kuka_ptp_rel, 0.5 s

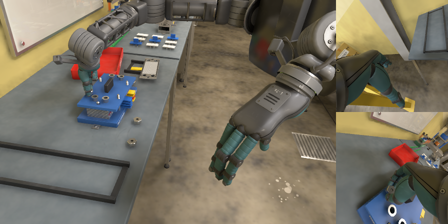R joints 89 40 -97 76 68 -111 138, 596 -357 88, -1 0 -100, -26 -96 0, 22, tips 16 28 124, 23 65 125, 6 66 125, -10 41 58. L joints 60 57 -40 126 58 -98 52, 497 235 229, 0 0 -100, -100 0 0, 96, tips 15 12 123, 21 -106 124, 4 -106 125, -12 -107 122. Torso joints 261. Base. Camera 792 433 533, -46 -69 -56, -85 53 5

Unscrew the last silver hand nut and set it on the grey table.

R: PTP_REL {A1 3.25, A2 16.39, A3 -3.93, A4 23.15, A5 -13.92, A6 26.08, A7 -38.86}
R: GRIP(7.2)
R: SET_ring({ring_x 0.0, ring_y 0.8, ring_z -1.5})
L: PTP_REL {A1 -0.10, A2 0.03, A3 -0.04, A4 -0.03, A5 -0.10, A6 0.13, A7 -0.03}
SET_torso({t1 0.9})
